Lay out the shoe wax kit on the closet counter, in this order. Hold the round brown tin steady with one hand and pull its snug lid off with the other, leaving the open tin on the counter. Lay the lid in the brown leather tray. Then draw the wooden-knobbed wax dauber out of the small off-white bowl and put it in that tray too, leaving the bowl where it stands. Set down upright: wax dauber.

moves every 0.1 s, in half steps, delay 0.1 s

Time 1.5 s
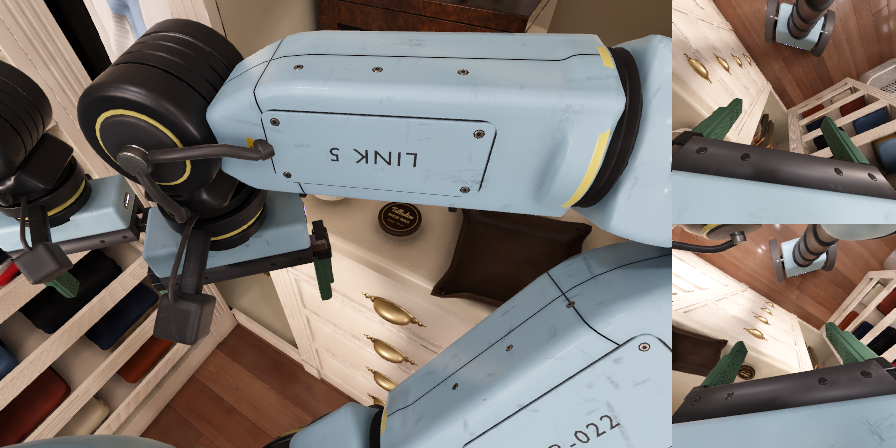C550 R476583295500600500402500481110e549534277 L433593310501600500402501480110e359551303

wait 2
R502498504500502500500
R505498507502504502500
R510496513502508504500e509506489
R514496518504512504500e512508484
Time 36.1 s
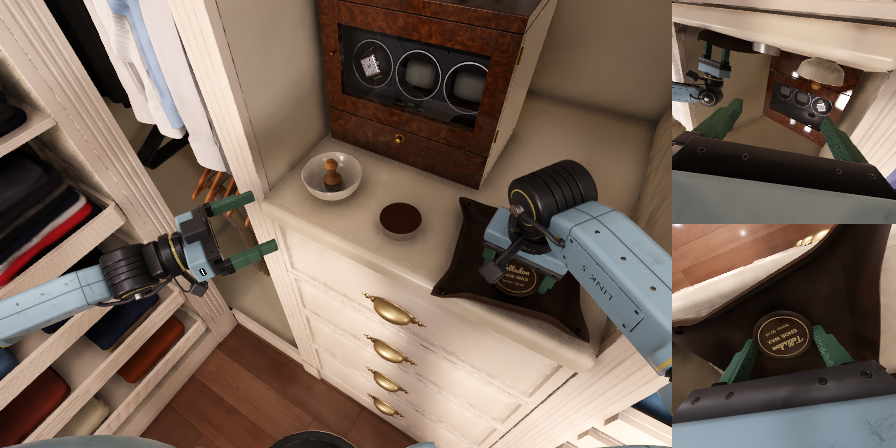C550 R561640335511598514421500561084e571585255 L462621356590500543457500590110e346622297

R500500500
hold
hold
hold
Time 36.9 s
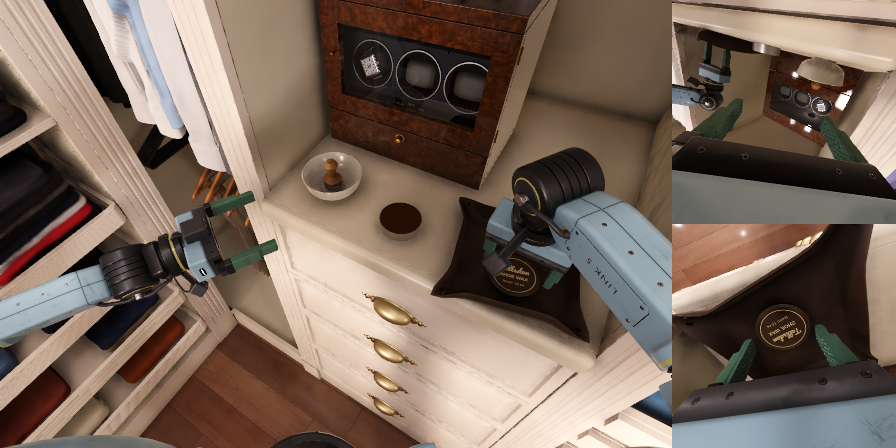C550 R561634335511598514421500561076e571585255 L462621356590500543457500590110e346622297

R456446533504494498500
R431470550506492497500
R419486562507490495500
R413492567509488495500
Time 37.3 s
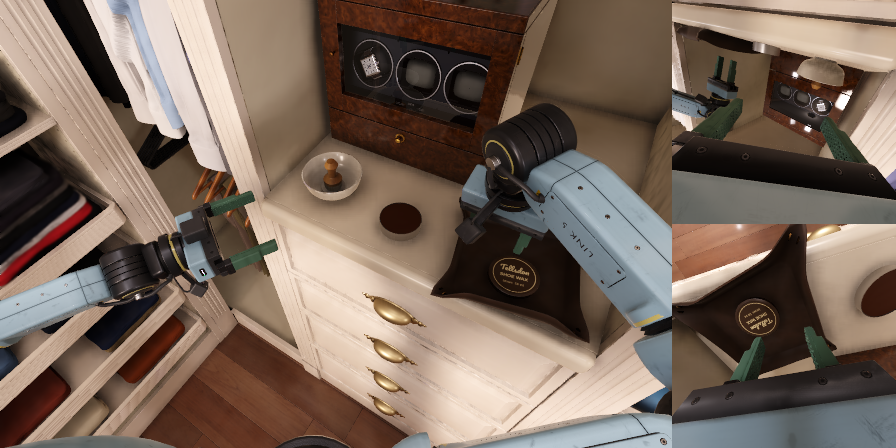C550 R548623345513597519417500556056e570584268 L462621356590500543457500590110e346622297

R411494565510488497500
R409494565510488497500
R407494565509488495500
R409494565509488495500
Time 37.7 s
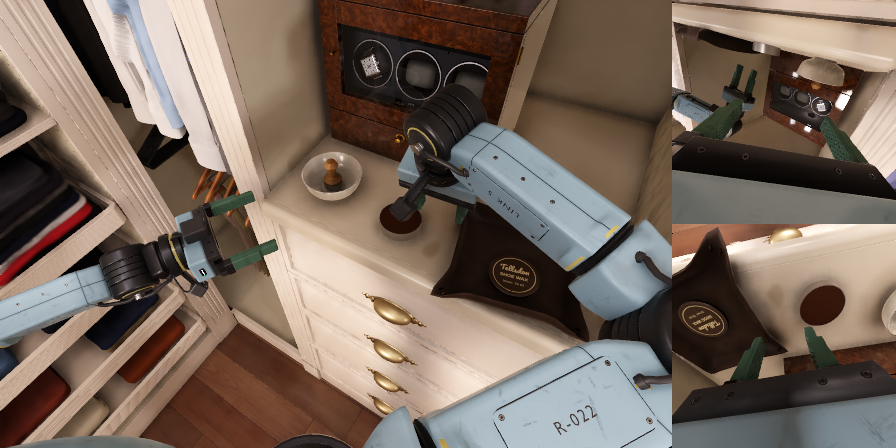C550 R528622359514595526413499549056e564583286 L462621356590500543457500590110e346622297

R409494567509488495500e456490584
R411492565508488497500e451488580
R409492565510488497500e445486577 L500500500
R409494565509488495500e438492576
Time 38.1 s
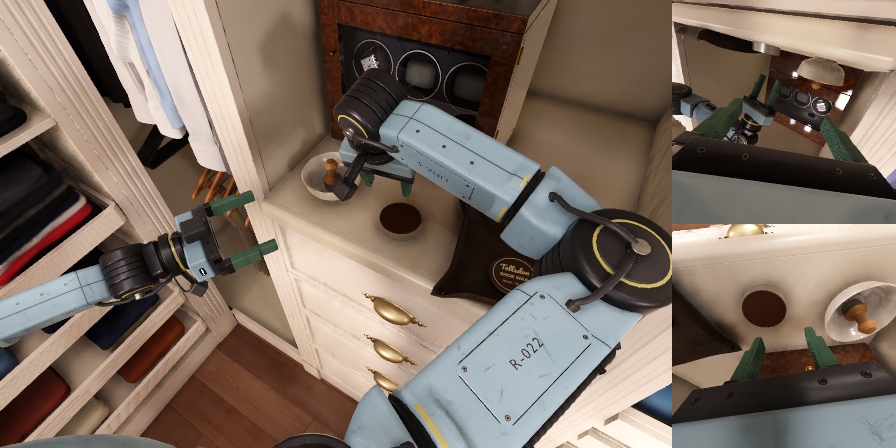C550 R511620372514594532409499542056e556582300 L462621356590500543457500590110e346622297

R411492565509488495500
R413494563510488497500
R429496551508490497500
R448496536506494497500
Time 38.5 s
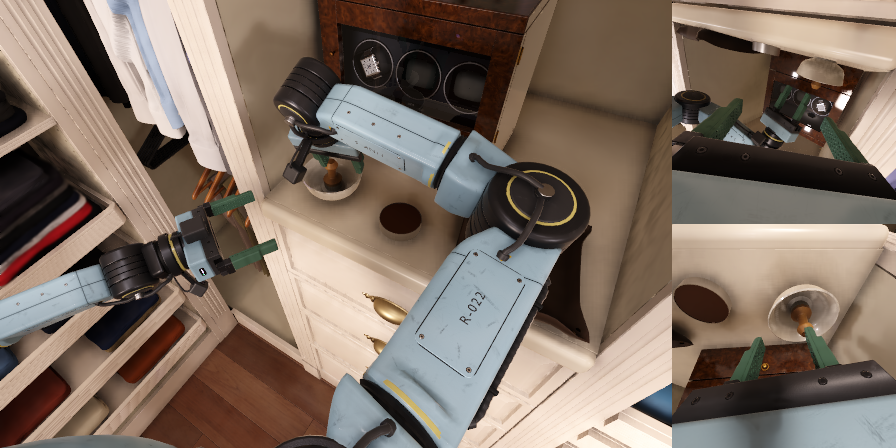C550 R490619386514590540406500533056e539580318 L462621356590500543457500590110e346622297

R474496519
R493498505
hold
hold
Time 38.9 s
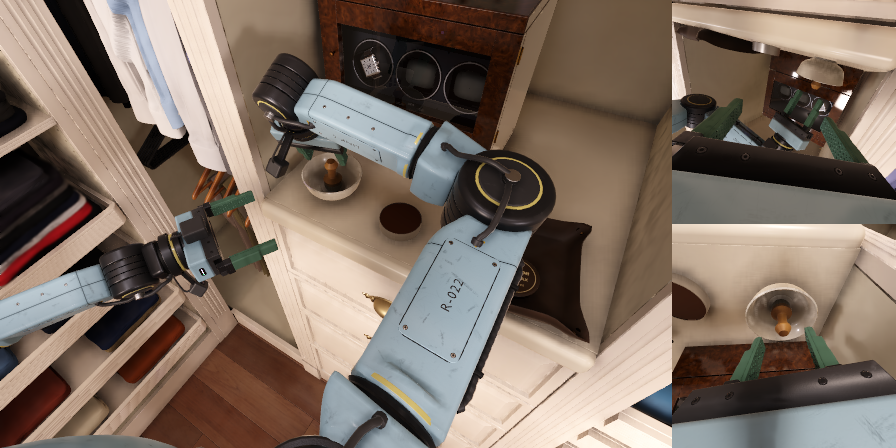C550 R487618389515590542405500532056e536580320 L462621356590500543457500590110e346622297

R500500500500498500500
hold
R502508504500500500492
R505520509
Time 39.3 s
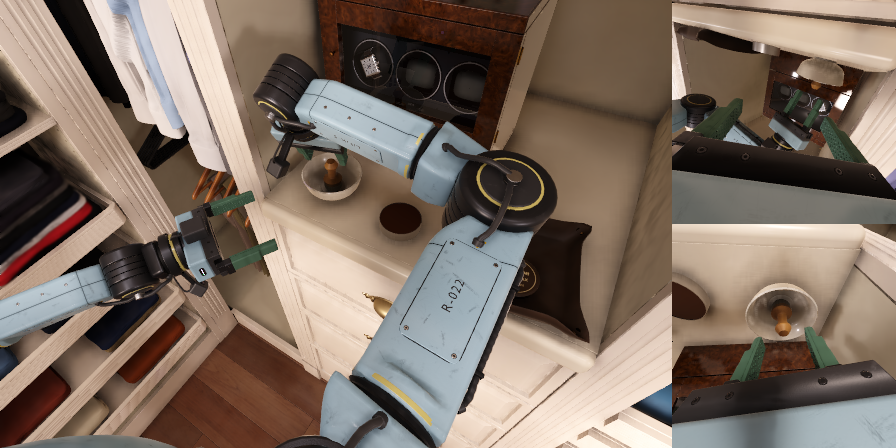C550 R487618389514590542405500532056e536580320 L462621356590500543457500590110e346622297

R506534517
R509548523500498502500
R509548523
R508534515
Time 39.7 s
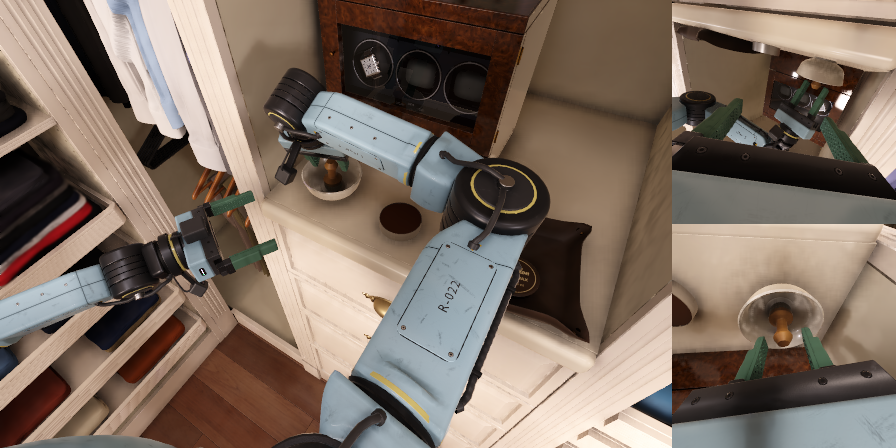C550 R489628393513590542405500531048e536584320 L462621356590500543457500590110e346622297

R503518508
R500508502
R500502500
hold
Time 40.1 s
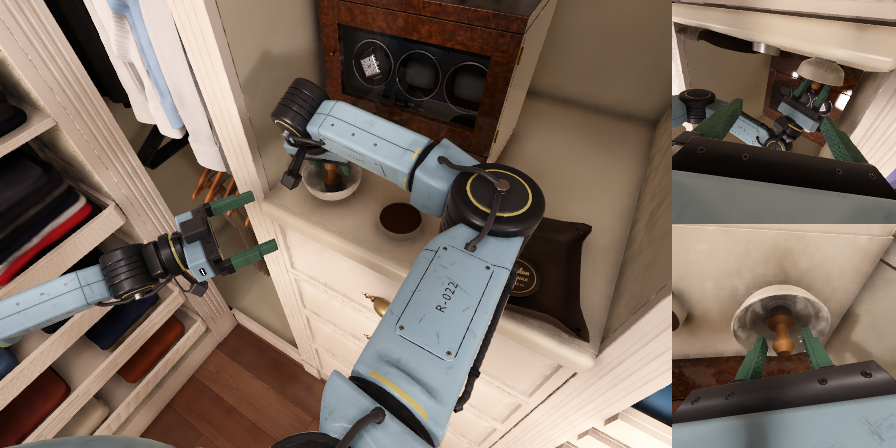C550 R489630394513590542405499531048e536585320 L462621356590500543457500590110e346622297

R500500500500500500460
R500500500500500500460
R500500500500500500460
R500500500500500500467
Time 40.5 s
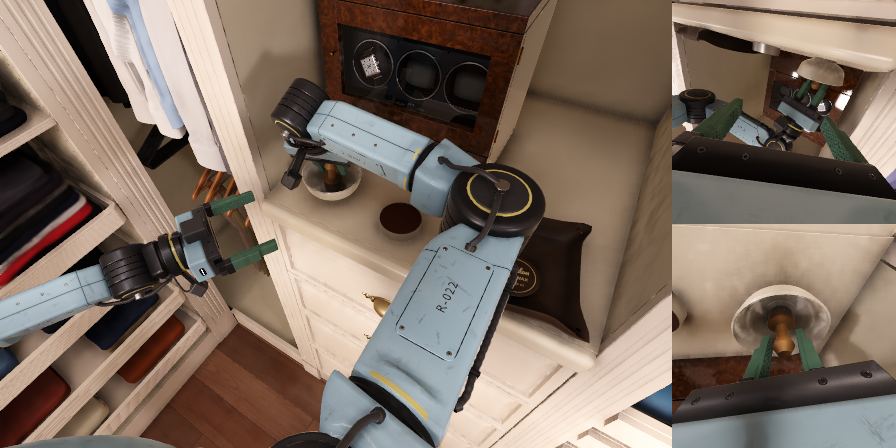C550 R489630394513590542405499531026e536585320 L462621356590500543457500590110e346622297

hold
hold
hold
hold
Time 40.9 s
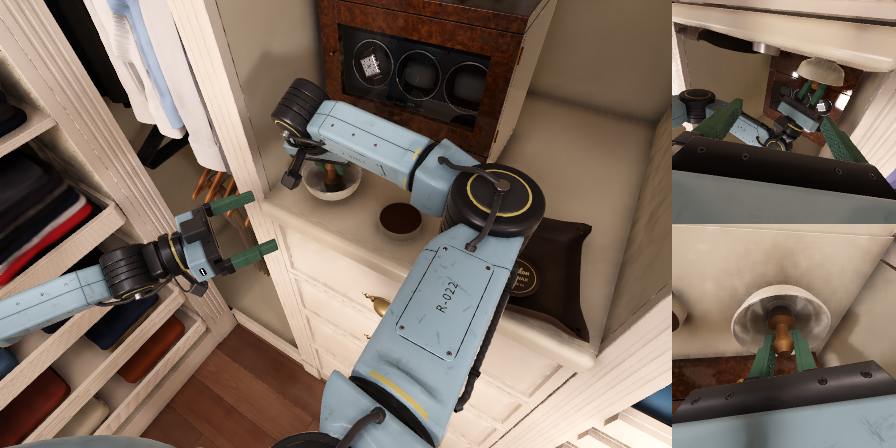C550 R489630394513590542405499531024e536585320 L462621356590500543457500590110e346622297

R500484500
R500464500
R502442500
R506432497
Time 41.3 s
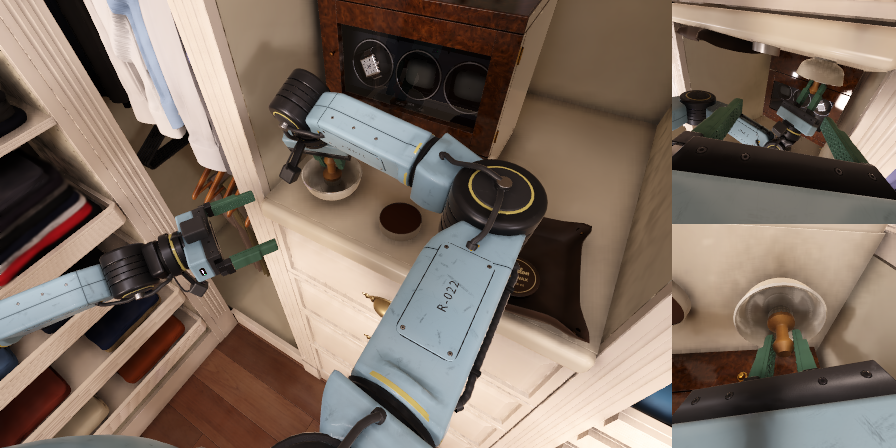C550 R489625394513590542405499531024e536584320 L462621356590500543457500590110e346622297

R524440485498502500500
R549462472498504500500
R572482461500506500500
R587498451500506500500
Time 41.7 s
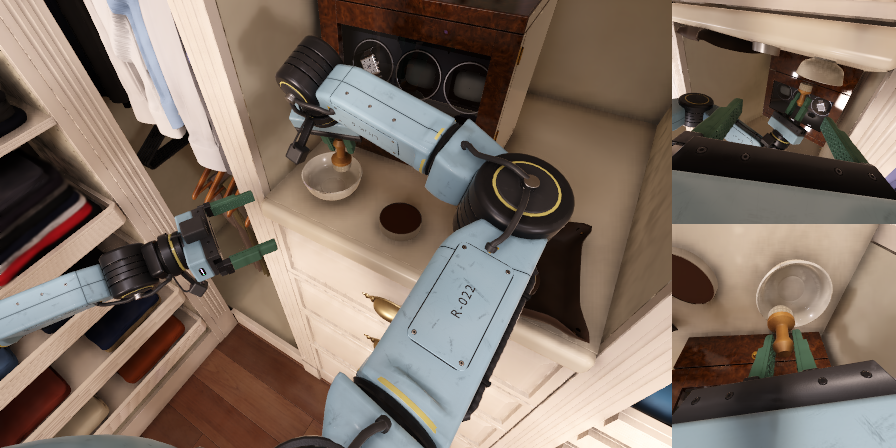C550 R499614389514590541406500533024e543579315 L462621356590500543457500590110e346622297

R590504447500506500500
R592504447500506498500
R592504447500506498500
R592504447498508500500
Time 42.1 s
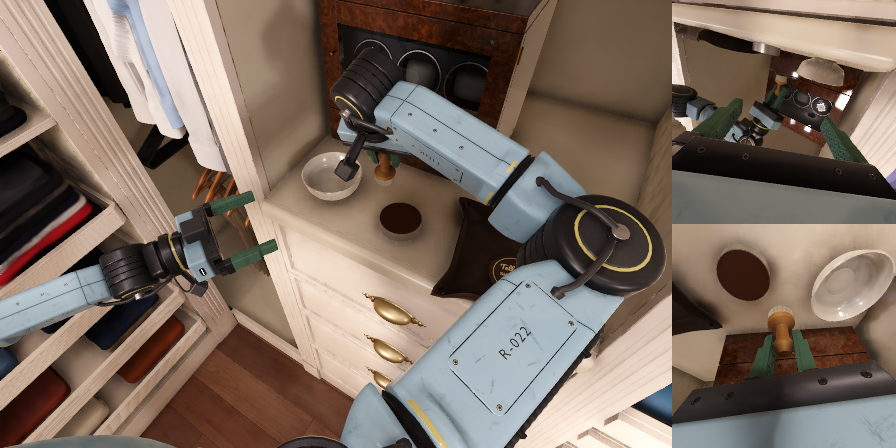C550 R516615379516590541407500537024e553581304 L462621356590500543457500590110e346622297

R590504447498508500500
R591504449500506500500
R591504449500506500500
R592504447500506500500
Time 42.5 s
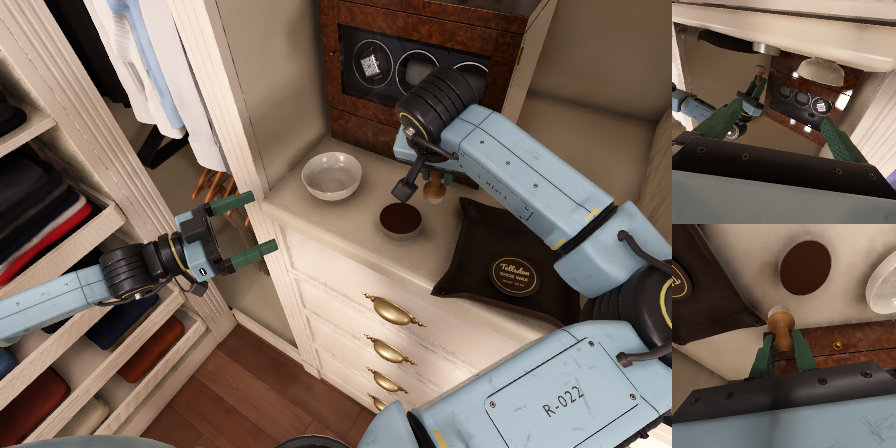C550 R536616368518590540409499541024e564583287 L462621356590500543457500590110e346622297

R592504445498506498500
R589504449498508498500
R572502459500506500500
R551502470500504500500
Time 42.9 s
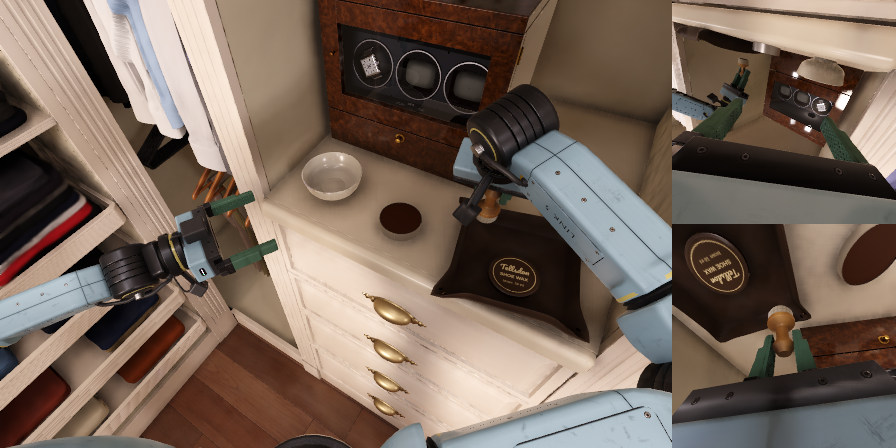C550 R557617356520590539411500546024e570584266 L462621356590500543457500590110e346622297

R524502485
hold
R500500500
hold
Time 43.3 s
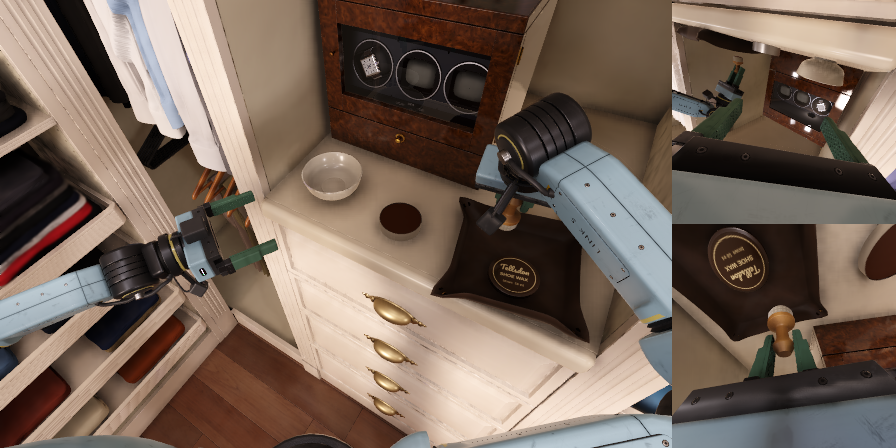C550 R560617354521590538412500547024e570584264 L462621356590500543457500590110e346622297

R500502500
R500516500
R500534500
R502550500502500500500e501508490 Le500498500
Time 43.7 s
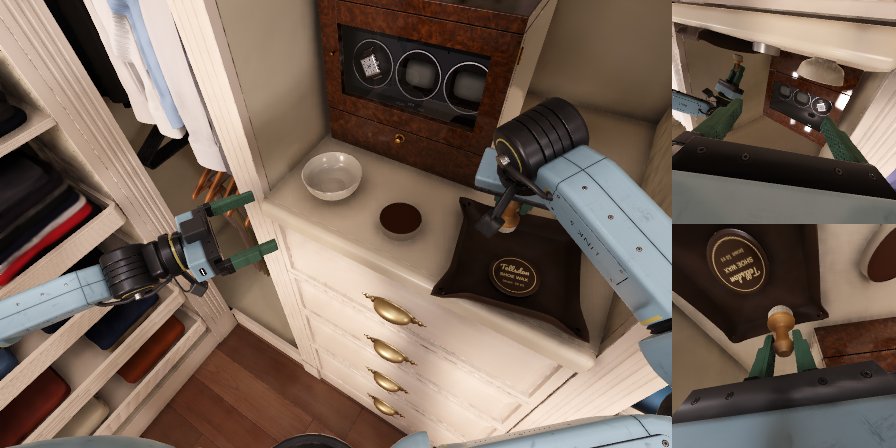C550 R560621354521590538412500547024e570584263 L462621356590500543457500590110e346622297

R502560500
R500548500
R500530500
R498514500
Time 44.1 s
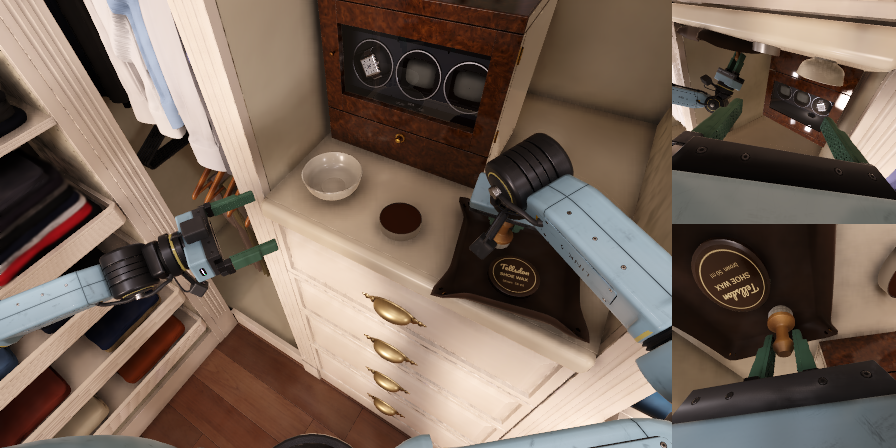C550 R560631354521590539412500547024e570585261 L462621356590500543457500590110e346622297

R500506500500500500528
hold
hold
hold
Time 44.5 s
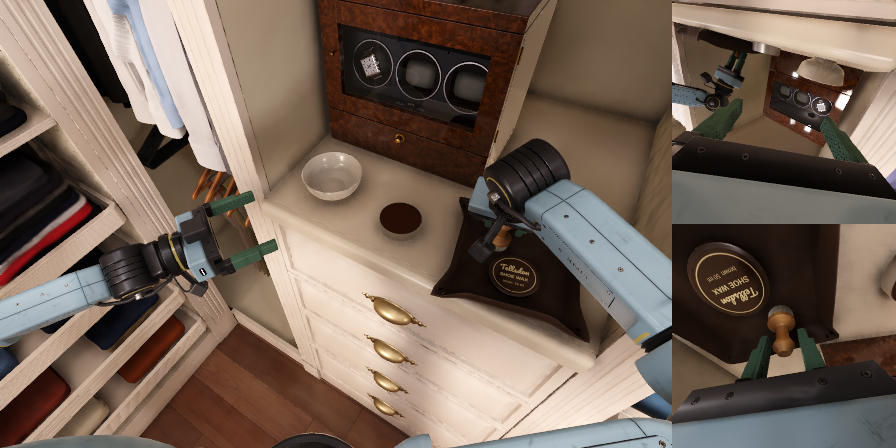C550 R560631354521590539412500547045e570585261 L462621356590500543457500590110e346622297

hold
hold
hold
hold
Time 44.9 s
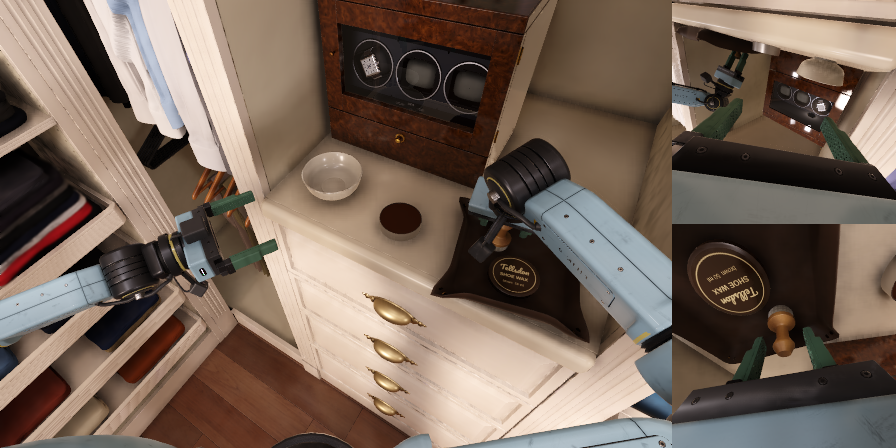C550 R560631354521590539412500547052e570585261 L462621356590500543457500590110e346622297

R497486494
R493470489
R489452479
R482438470500500502540
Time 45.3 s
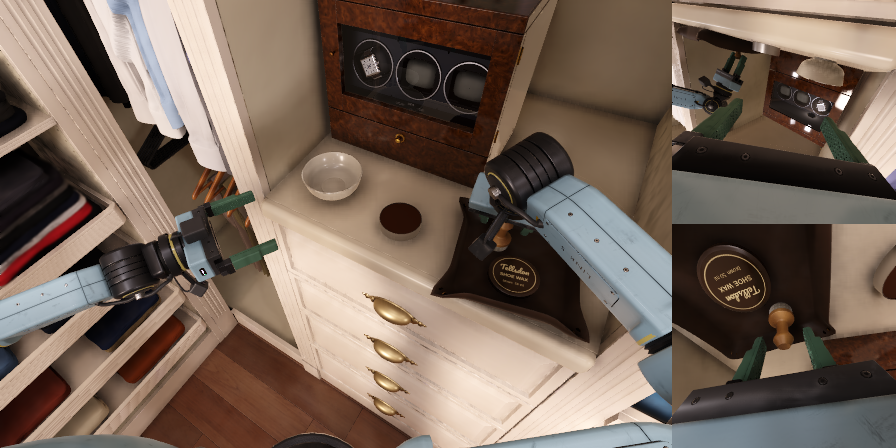C550 R559625352521590539412500547052e571585260 L462621356590500543457500590110e346622297

R475436459500500502540
R466442448500502500540
R458448436500502500535e499510474
R456454433
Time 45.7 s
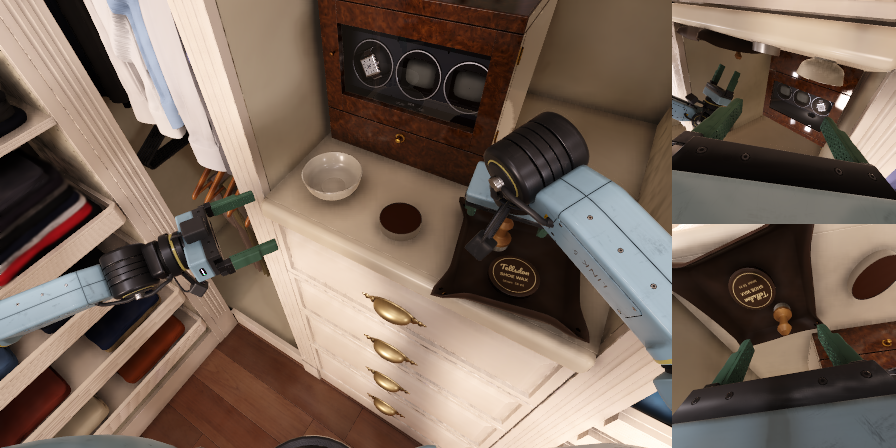C550 R552612340520589540412499547103e571586254 L462621356590500543457500590110e346622297

R463464444
R473476461498500500500
R485490480
hold
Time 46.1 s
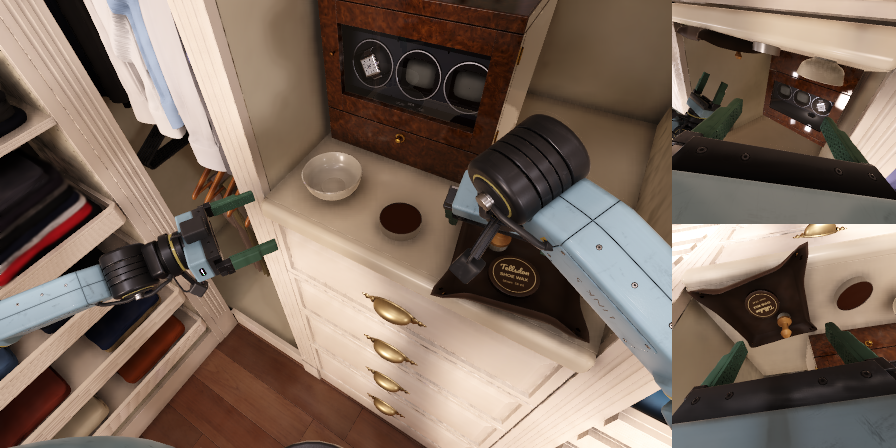C550 R546607331521590539412499547109e571586251 L462621356590500543457500590110e346622297

R500500500
hold
hold
hold
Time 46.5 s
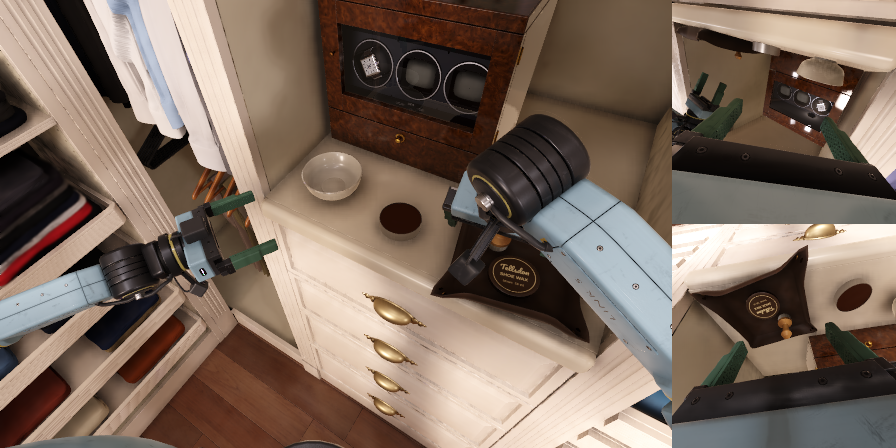C550 R546607331520590539412499547109e571586251 L462621356590500543457500590110e346622297

hold
hold
hold
hold
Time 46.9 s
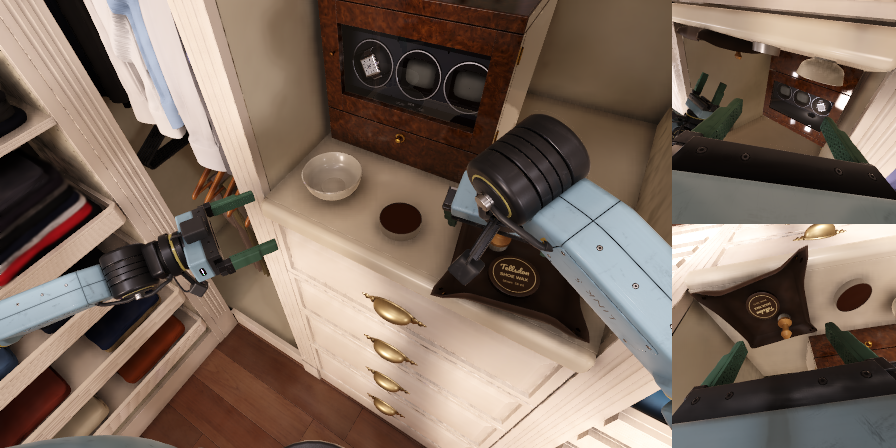C550 R546607331520590539412499547109e571586251 L462621356590500543457500590110e346622297

hold
hold
hold
hold
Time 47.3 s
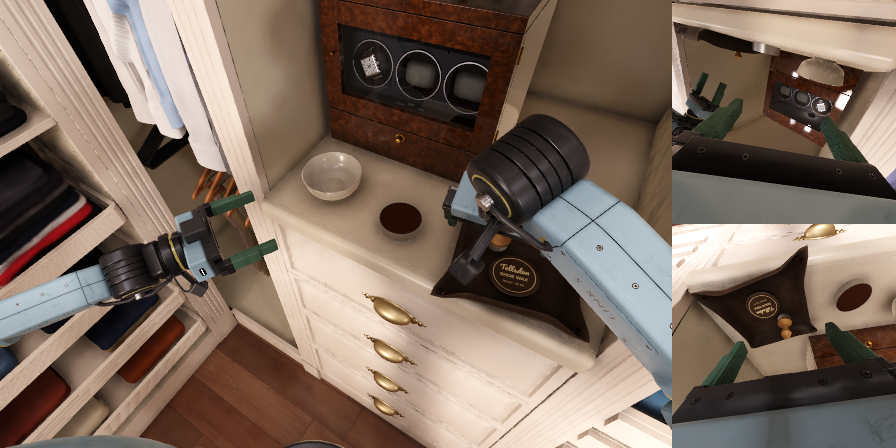C550 R546607331520590539412499547109e571586252 L462621356590500543457500590110e346622297

hold
hold
hold
hold
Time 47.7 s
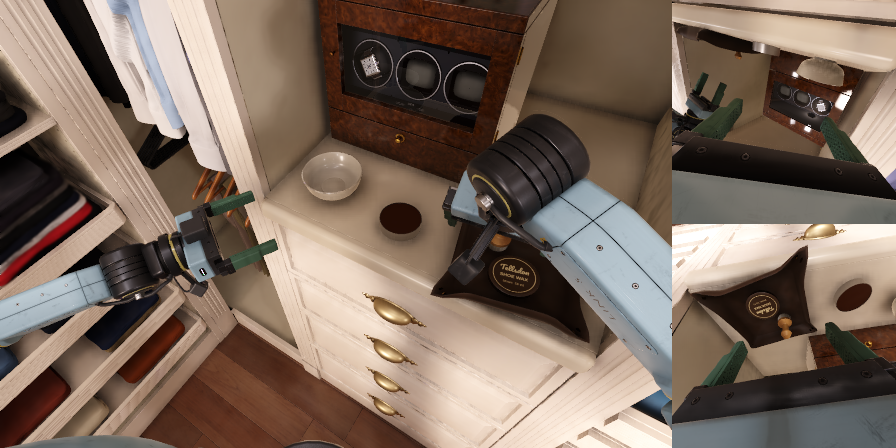C550 R546607331520590539412499547109e571586252 L462621356590500543457500590110e346622297

done
